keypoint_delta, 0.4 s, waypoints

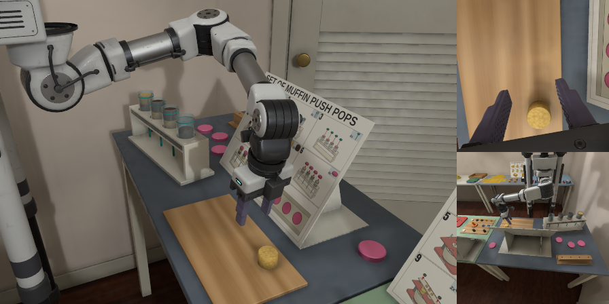R 51 456 632, -13 98 17, 82 0 57, 53. Base. Camera 550, 0 45 89, 100 0 0

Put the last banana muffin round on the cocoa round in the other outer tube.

R528537451501500497500501498 B500500500
